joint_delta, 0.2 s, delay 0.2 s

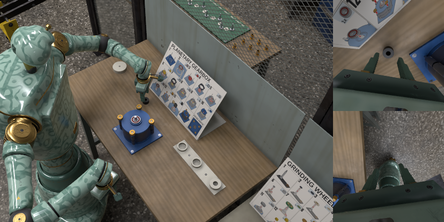R joints 71 76 -68 126 120 -111 -66, 369 -341 174, 1 1 -100, -50 -87 -1, 55. L joints 44 47 -47 105 100 -121 -108, 441 277 57, 0 -1 -100, -21 -98 1, 52. Torso joints 351. Base. Camera 639 -918 1511, -4 60 -80, 100 7 0

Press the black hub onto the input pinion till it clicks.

L484495503495470518485500 B500500500
